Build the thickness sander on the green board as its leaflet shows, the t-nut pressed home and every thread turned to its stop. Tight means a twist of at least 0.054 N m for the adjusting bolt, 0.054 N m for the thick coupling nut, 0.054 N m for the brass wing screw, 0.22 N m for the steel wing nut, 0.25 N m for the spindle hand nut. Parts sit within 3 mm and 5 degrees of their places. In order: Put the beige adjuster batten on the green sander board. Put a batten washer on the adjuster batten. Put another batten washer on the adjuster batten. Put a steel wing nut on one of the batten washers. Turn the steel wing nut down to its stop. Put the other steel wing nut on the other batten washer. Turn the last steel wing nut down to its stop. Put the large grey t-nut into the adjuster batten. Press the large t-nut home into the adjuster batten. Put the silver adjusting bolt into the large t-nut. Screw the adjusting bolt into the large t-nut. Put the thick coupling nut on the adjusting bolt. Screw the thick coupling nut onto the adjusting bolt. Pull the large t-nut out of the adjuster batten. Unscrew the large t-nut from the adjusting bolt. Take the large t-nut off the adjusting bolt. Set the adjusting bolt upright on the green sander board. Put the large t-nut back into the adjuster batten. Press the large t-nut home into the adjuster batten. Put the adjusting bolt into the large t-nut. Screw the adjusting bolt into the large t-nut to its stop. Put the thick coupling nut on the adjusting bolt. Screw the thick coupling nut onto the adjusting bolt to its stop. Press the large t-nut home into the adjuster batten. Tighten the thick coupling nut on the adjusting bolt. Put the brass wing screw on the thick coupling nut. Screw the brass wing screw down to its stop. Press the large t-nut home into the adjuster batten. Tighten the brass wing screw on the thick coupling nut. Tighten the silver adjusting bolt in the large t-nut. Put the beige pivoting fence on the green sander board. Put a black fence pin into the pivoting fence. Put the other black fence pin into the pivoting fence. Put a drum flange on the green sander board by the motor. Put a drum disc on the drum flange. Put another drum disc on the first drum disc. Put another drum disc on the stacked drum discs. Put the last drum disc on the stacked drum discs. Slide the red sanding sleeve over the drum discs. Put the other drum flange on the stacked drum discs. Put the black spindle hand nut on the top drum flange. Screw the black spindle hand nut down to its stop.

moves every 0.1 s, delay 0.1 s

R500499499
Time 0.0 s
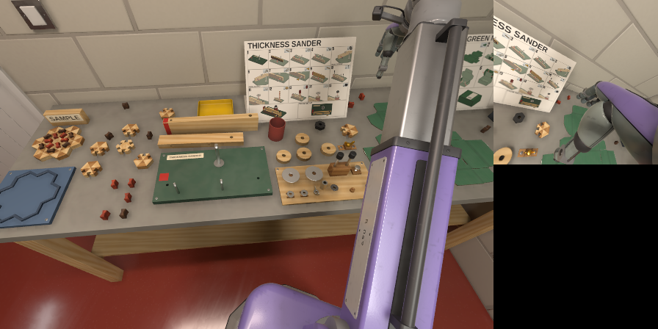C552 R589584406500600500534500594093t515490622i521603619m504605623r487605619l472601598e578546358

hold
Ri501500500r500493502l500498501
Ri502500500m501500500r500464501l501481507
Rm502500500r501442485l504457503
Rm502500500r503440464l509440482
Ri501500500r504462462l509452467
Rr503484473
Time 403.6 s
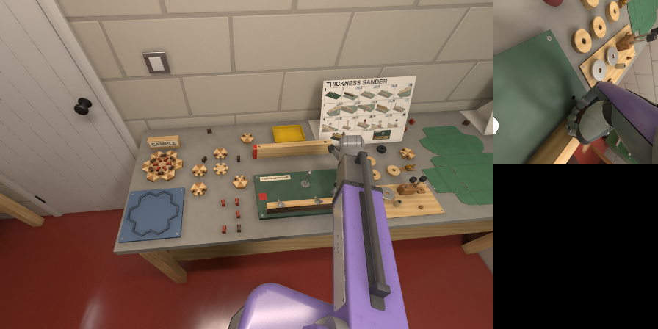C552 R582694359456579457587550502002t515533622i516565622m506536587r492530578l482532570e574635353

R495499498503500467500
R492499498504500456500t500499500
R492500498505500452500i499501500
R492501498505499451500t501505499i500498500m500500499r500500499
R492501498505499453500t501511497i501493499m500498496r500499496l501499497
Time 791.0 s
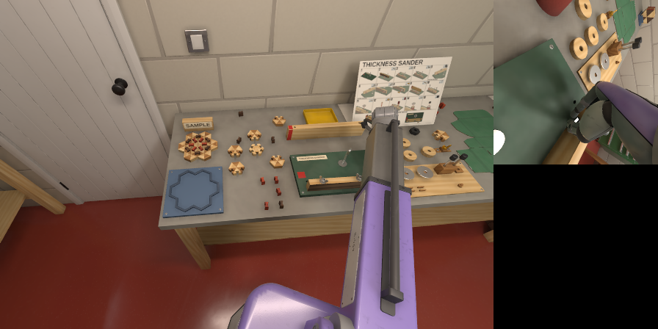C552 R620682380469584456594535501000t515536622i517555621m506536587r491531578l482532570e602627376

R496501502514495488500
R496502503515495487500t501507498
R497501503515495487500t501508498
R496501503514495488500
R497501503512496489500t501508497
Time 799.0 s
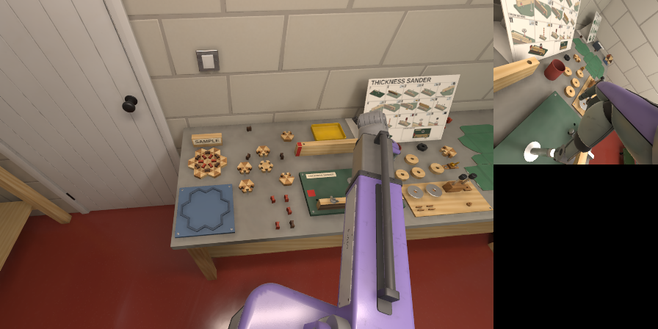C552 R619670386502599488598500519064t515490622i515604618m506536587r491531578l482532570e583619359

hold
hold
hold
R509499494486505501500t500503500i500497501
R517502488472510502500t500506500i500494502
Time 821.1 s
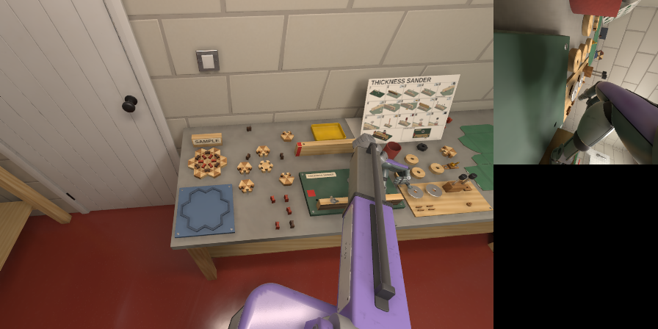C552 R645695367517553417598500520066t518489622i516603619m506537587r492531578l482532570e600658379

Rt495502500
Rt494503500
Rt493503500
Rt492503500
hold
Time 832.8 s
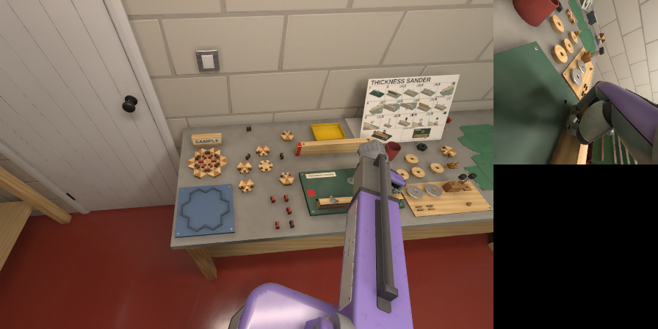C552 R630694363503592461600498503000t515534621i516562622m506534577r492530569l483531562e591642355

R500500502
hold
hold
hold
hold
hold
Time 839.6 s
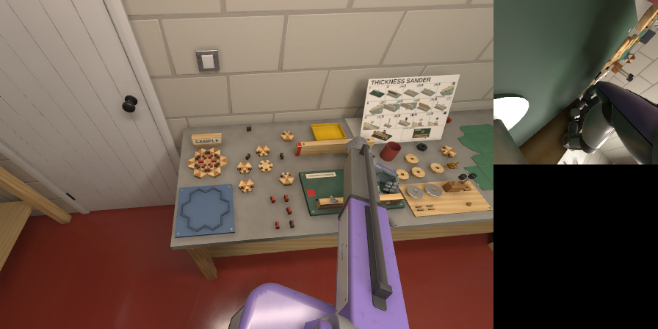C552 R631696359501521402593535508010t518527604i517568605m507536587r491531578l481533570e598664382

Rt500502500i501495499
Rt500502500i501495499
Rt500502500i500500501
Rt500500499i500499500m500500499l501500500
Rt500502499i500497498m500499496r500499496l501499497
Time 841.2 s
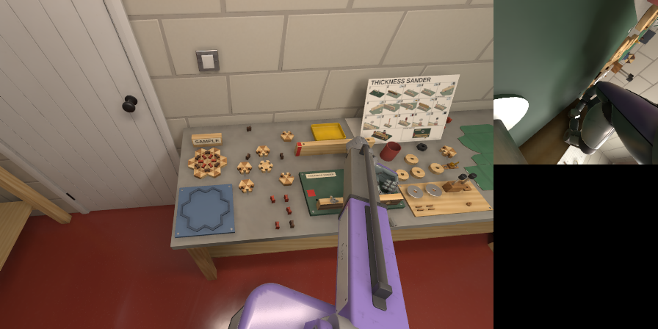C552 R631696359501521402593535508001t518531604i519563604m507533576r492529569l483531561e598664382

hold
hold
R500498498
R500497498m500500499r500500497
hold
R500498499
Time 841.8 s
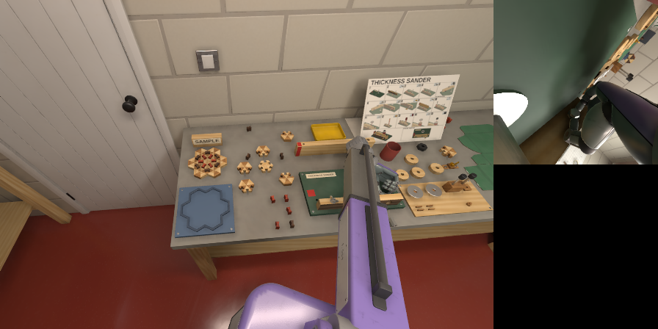C552 R631695359501521402593535508001t518532604i519563604m507533576r492529568l483531561e598664382

hold
hold
hold
Rt499500499i500497499m500500501r500501499
Rr500501500l500500502
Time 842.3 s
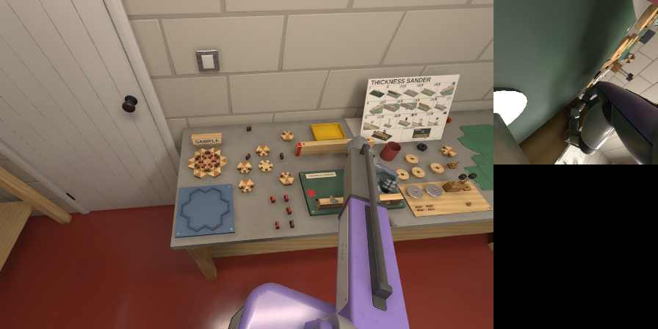C552 R631695359501521402593535508001t518532604i519563604m507533575r492529568l483531560e598664382

Rm500500502
Rt500502499r499500500l500500502
hold
R500499499500499500500
R500499500502497501500
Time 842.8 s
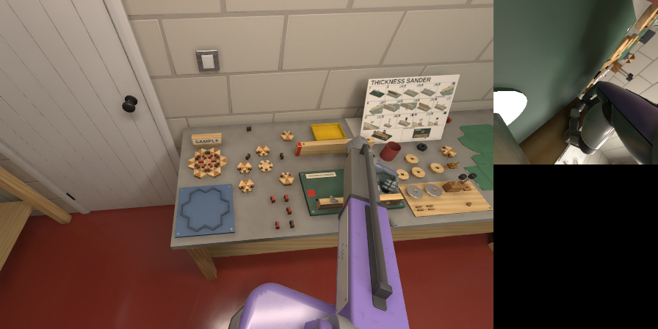C552 R631695359501521402593535508001t518532604i518563605m507533577r492530569l482531562e598664382

R500499501503496501500
R500498501504496500500
R500499501504496500500
R500499501504496500500
hold
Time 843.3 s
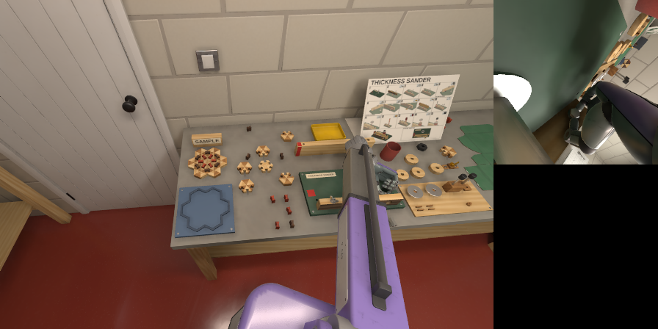C552 R631695360507526404592535516001t518532604i518563605m507533577r491530569l482531562e596662380

R500499500501499500500
hold
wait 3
R500499500
R500499502
R500499505
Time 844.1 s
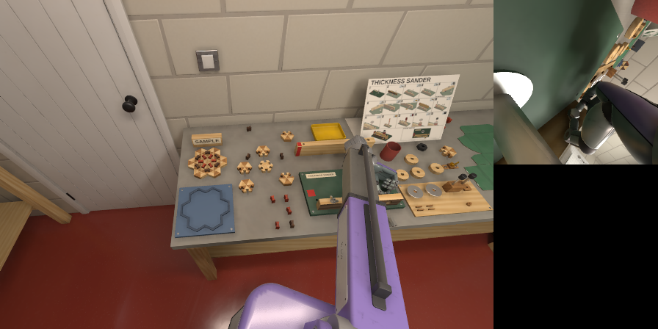C552 R631695361508528404592534518001t518532604i518563605m507533577r491530569l482531562e595661380

R501499506
R501499506
R500499504
R500499502
hold
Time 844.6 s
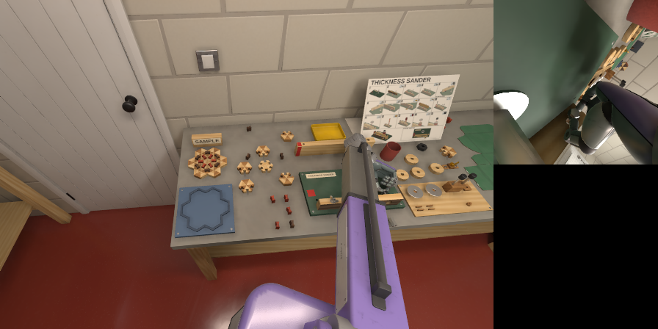C552 R631695364508528404592534518001t518532604i518563605m507533577r491530569l482531562e595661383

R500499499
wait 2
R500499498500497500500
R501499496500495500500
R501499495500495500500
R501499494499497500500
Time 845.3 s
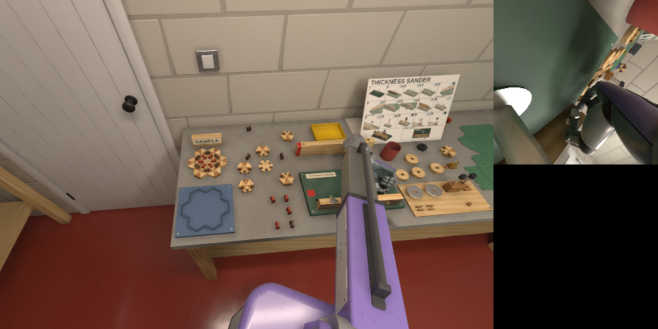C552 R632695363512528405591535521001t518532604i518563605m507533577r491530569l482531562e594661381

R500499494
R500499494500499500500
R500499493
R501499492i501496499l501500501
Rt499502499i501495499m500500499r500500498l501500500
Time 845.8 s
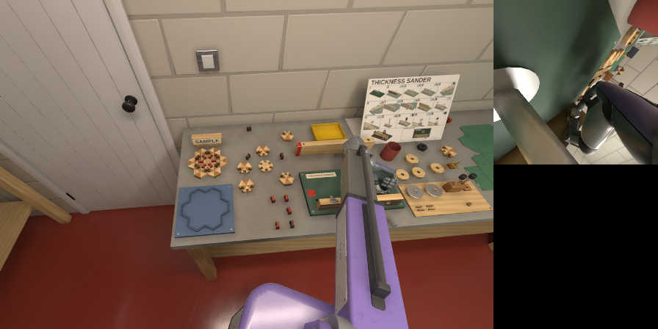C552 R632695361515527405591535524001t518532603i518563604m507533577r491530569l482531562e592661378

Ri501494499m500500498r500500497l501500499
Rt499502499m500499496r500500496l501500498
Rt500503499i501493498m500499496r500500496l501500497
Rm500499496r500500496
Rm500500497r500500496l501500498
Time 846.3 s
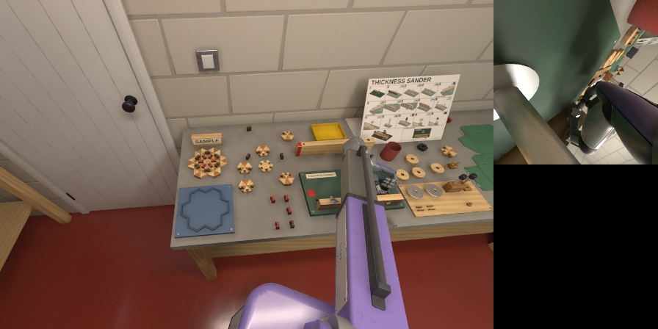C552 R632695361515527405591535524000t518533602i519563604m507533573r492529566l483531559e593661378

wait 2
R500499495
R500499496
R500499498
R500500499
R500500500
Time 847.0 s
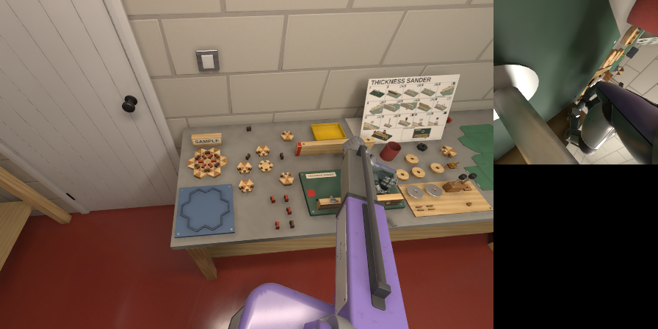C552 R632695361515527405591535524000t518533603i519563604m507533571r492529564l483531557e593661378

R500499500
R500499500t500502498m500500499
Rt499501499i500495498m500500501r500500499l501500501
Rt499500499i500496498m500500503r500500501l501500503
Rm500500505r499500503l501500505
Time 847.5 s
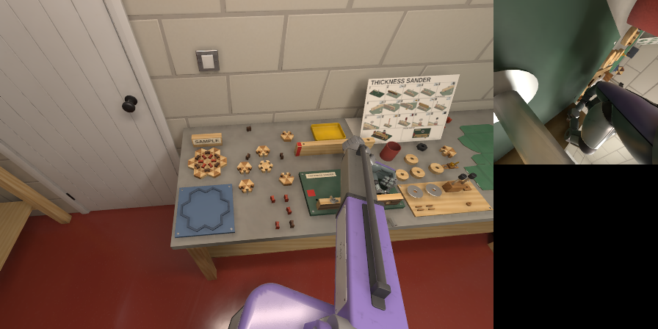C552 R632695362515527405591535524000t518533604i519563605m507533570r492529564l483531557e593661380

Rt500501499m500501505r499500503
Rr499500502l501500504
hold
hold
R500499500497502500500
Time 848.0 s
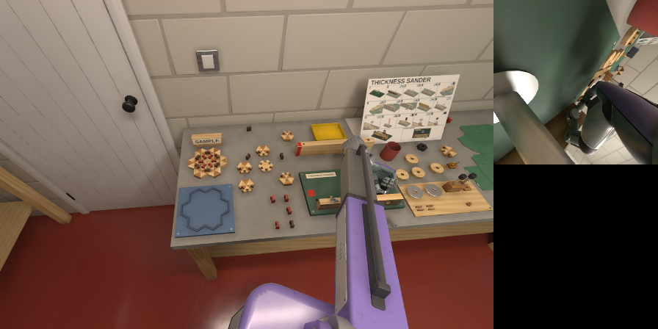C552 R632695362515527405591535524001t518532604i518562604m507533576r492529569l483530562e593661379

R499499500493504500500
R499500501492504499500
R499500500493504499500t500502498m500500502r500501500
hold
R500499499498501500500
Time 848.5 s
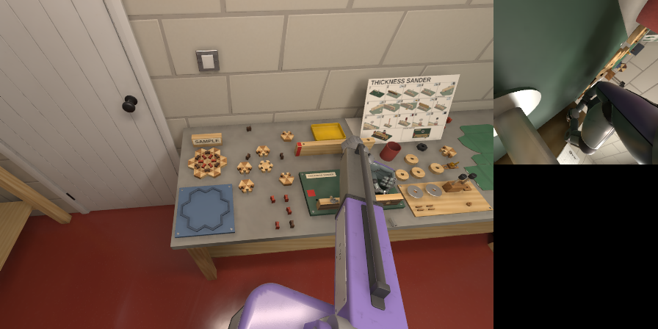C552 R631695362510518402592536516000t518532604i518562604m507533577r492529570l483530562e594665384

hold
R500499499
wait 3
R501497499
R501496499
R501496498
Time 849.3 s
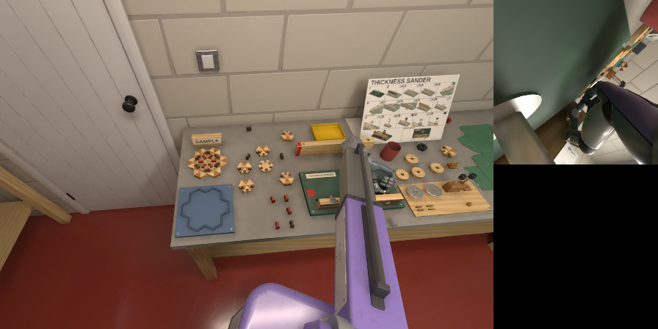C552 R631695362509516402592536514000t518532604i518562604m507533578r492530570l483530562e594665384

R501497498
hold
R500498499
hold
hold
hold
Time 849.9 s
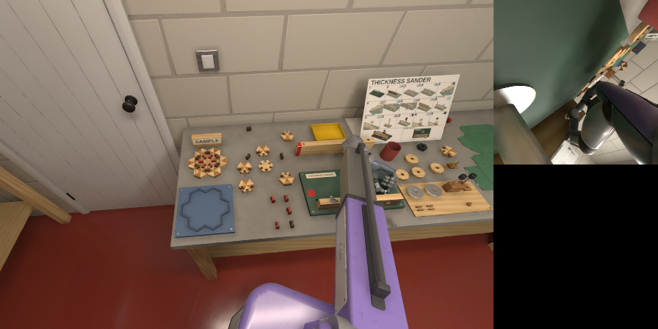C552 R631693362509516402592536514000t518532604i518562604m507533578r492530570l483530562e595664384

hold
hold
R500499498
R501499497
R501499497
R500499497
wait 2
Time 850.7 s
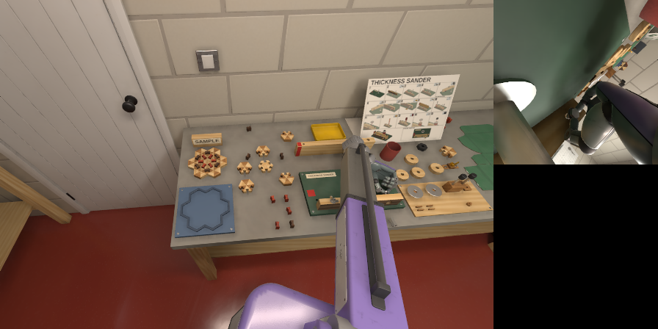C552 R631693361509516402592536514000t518532604i518562604m507533578r492530570l483530562e595664383

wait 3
R501500498500500501500
R501500497
R501501497500500501500
R500501497500500502500
hold
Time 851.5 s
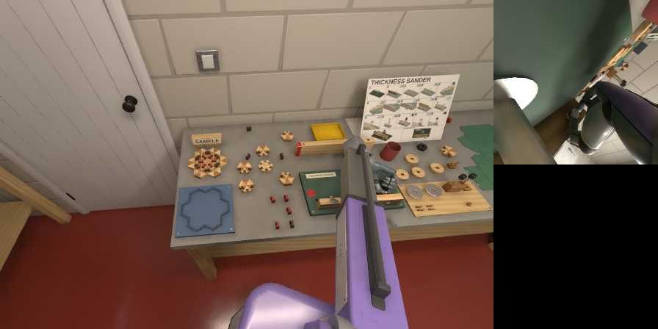C552 R632694361509516402592537514000t518532604i518562604m507533578r492530570l483530562e595664383

R500500498
R500501498500500501500
hold
hold
Rt500502498m500500499
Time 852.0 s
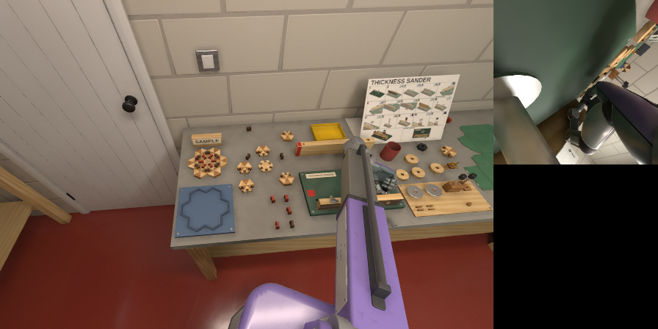C552 R632695360509516402591539514000t517532604i518562604m507533578r492530570l483530562e595665382

Rt501503498i501496499m500500498r500500497l501501500
Ri501495499m500500497r500499496l501501499
hold
hold
hold
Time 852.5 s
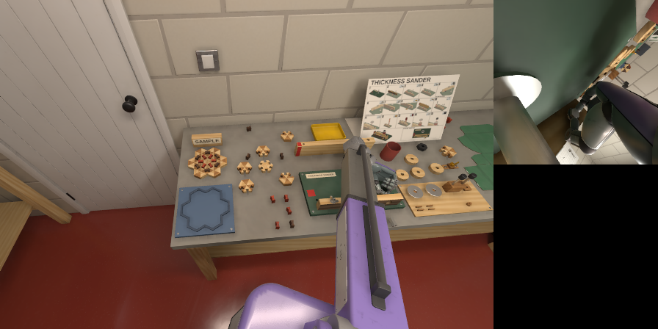C552 R632695360509516402591539514000t517533604i519562605m507533575r492529568l483531561e595665382

R500499499t500503497r499500499
R501498498m500500501
hold
R501498497m500499500
R500499497t500501498i500497498
R500499497m500500501r500501500l501500502
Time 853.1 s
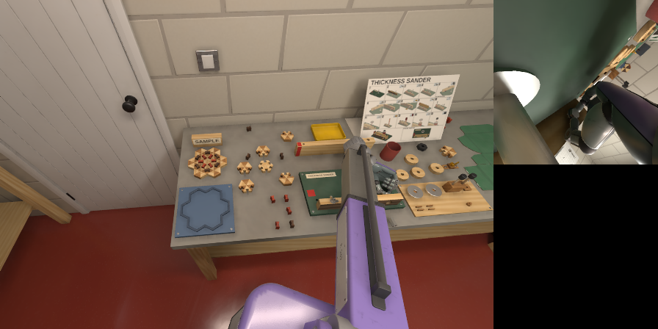C552 R632694360509516402591539514000t518533604i519562605m507533576r492529568l483531560e595664382

hold
hold
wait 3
R501499498
hold
R500500497
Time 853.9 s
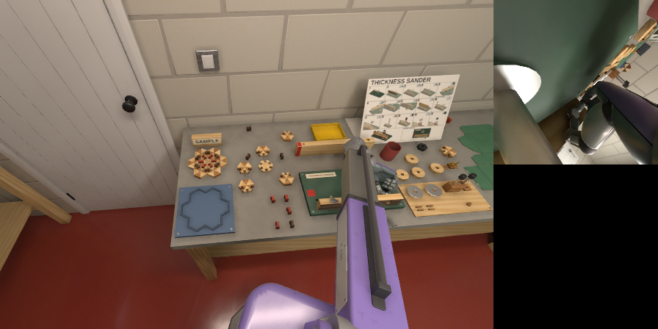C552 R632694359509516402591539514000t518533604i518562604m507533576r492530569l483531562e595664382

Rm499500501r500499500l501500502
R500500497
Rt500502498i500496499
Rt501503498i501495499m500500499r500500497l501500500
Rm500500498l501500498
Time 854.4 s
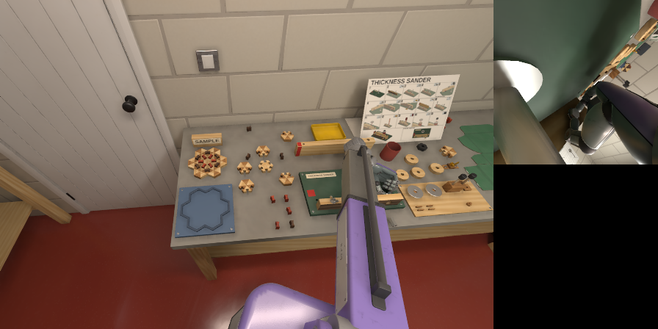C552 R632694359509516402591539514000t517533603i518562604m506533577r492529570l483531563e595664381

hold
Rt500503498r499500497
hold
Rr499500499l500501501
hold
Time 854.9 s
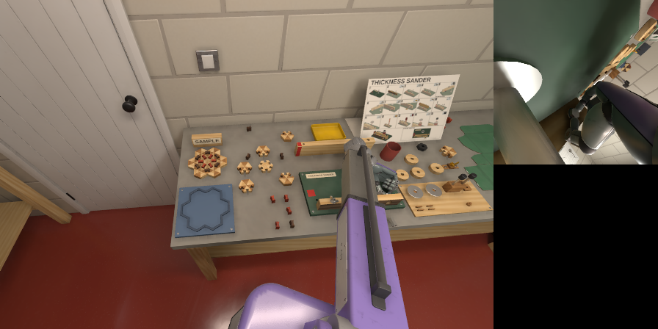C552 R632694359509516402591539514000t517533604i519562605m506533575r492529568l483531560e595664381

hold
R500500498
R500500499
R501499500
hold
Rr500500499
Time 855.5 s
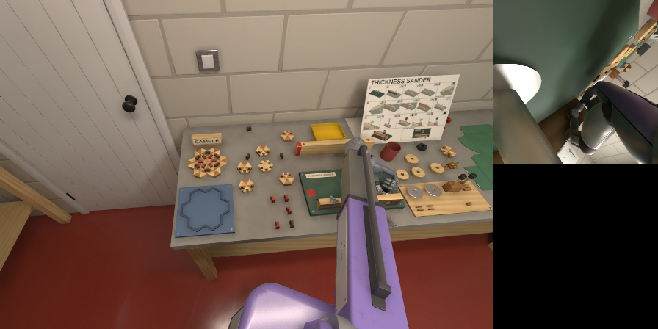C552 R632694359509516402591539514000t518533604i519562605m506533575r492530568l482531561e596664382

Rt500502498i500496498r500500498
Ri500497498m500500501r500500499l501500501
R501499498r500500501l501500502
R501499497m500500502
R501499497l501500502
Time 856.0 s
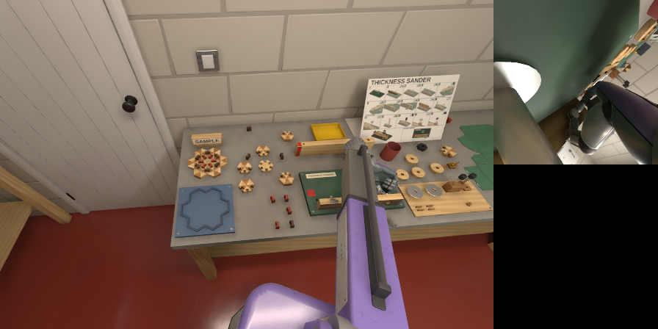C552 R632694359509516402591539514000t518533604i518562605m506533576r492530569l482531561e596664381

Ri501496499r500500499l501500501
Rt500503498i501495498m500500498r500500497l501500500
Rl501500499
Rr500500497
R501500497
hold
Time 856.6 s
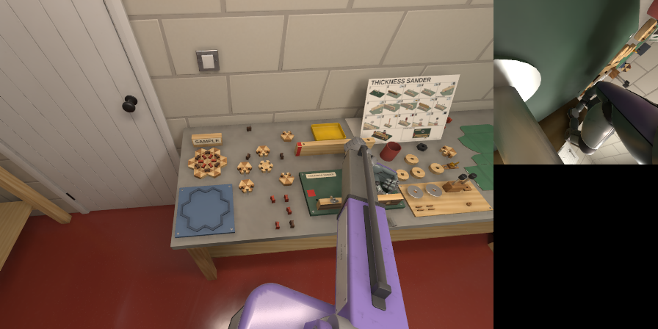C552 R632694359509516402591539514000t518533604i519562605m506533575r492530568l483531561e596664381

Rr500500499l501500501
Rm500500501
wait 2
R501500498
hold
R501501498
hold
R500501498
hold
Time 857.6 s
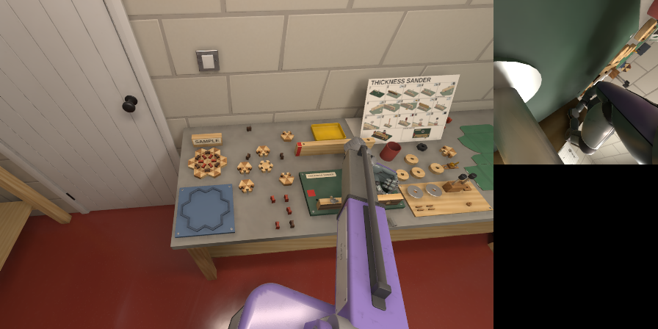C552 R632694359509516402591539514000t517533604i518562605m507533576r492530568l483531561e596664381

R501501498
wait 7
R501500498
hold
R501500499
hold
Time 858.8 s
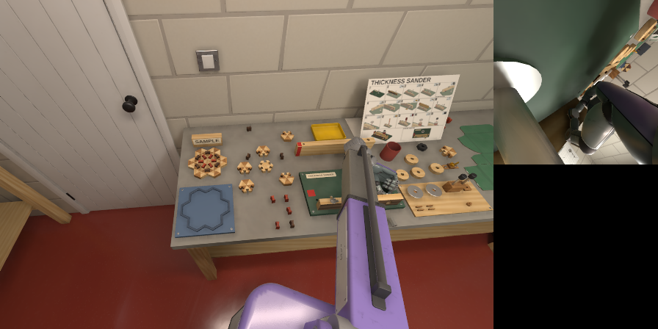C552 R632694359509516402591539514000t517533604i518562605m507533576r492530568l483531561e596664381

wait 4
Rt500502498i500498499r499500500
R501500498t500499500i500499500r500500501l500500501
Ri500501500r500500499l500500499
Rt500499500r500500499l500500499
Rt500499500i500502500l501500500
Rt500498500
Rt500494502i499505501r500500501l500500501
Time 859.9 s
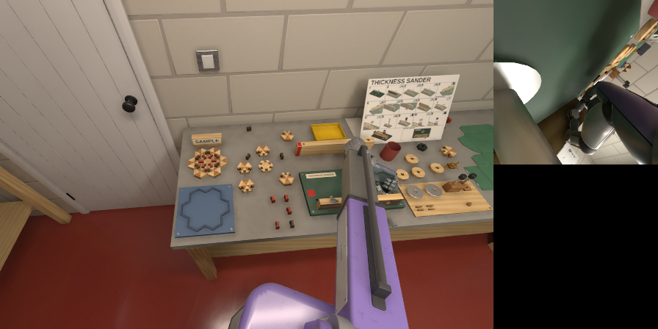C552 R632694359509516402591539514001t517531604i518563605m507533576r492530568l482530560e596664381

Rt500491502i499507501m500501504r500500504l500500502
Rt500491501m500502508r499501507
Rt499492500r499501507l500501507
Rt500495499m500502506r499501505l500502507
Rr500501503l500502507
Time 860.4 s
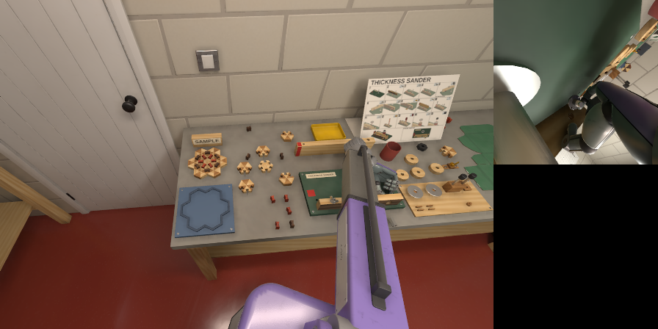C552 R632694359509516402591539514015t517523605i517570606m507534583r492530574l482530564e596664381

Rt500498499m500501503r500501502l500501502
Rl500501502
Rt500499499
Rl500500502
Rt500500499
R500499499
hold
R500499500t500500499
Rt500501500
Rt500501500
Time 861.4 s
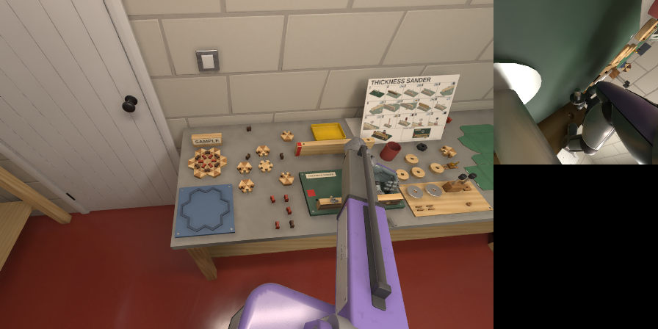C552 R632694359509516402591539514015t517523604i517571606m507536587r491532579l482532570e596664381

hold
Rt500501500
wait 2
R500499502
R500498504
R500497507
R499496508
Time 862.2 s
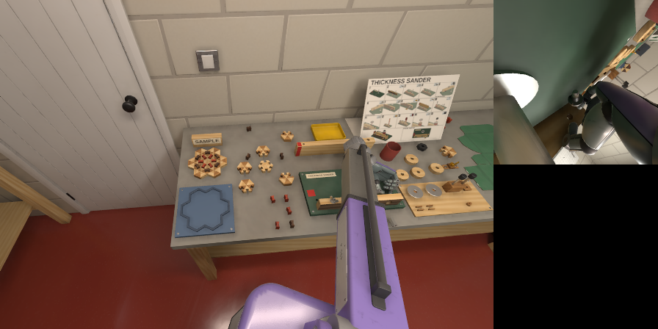C552 R632694361509516402591539514013t517525604i517571606m507536587r491532579l482532570e596664382

R499497506
hold
hold
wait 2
R501496499t500503500i500496499
R501493499t500501500i500498499
